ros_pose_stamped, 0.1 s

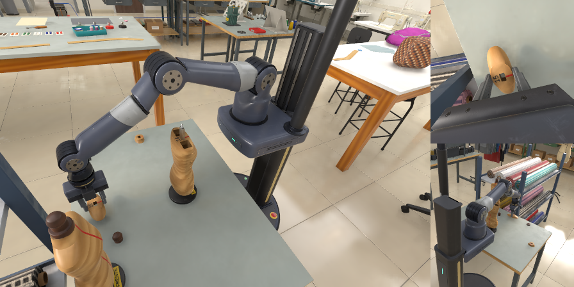R 698 72 786, 0 0 -100, -99 -14 0, 46. Base. Camera 576 607 1448, -40 -65 -65, -89 45 9
pose: {position: {x: 0.6977, y: 0.0723, z: 0.7859}, orientation: {x: -0.755, y: 0.655, z: -0.002, w: 0.000}}
gripper: {position: 0.0463}
base: {forward: 0.0000, left: 0.0000, turn_left: 0.000}

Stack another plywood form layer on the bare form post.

pose: {position: {x: 0.6778, y: 0.0758, z: 0.8310}, orientation: {x: -0.753, y: 0.658, z: 0.002, w: -0.001}}
gripper: {position: 0.0426}
base: {forward: 0.0000, left: -0.0002, turn_left: 0.000}
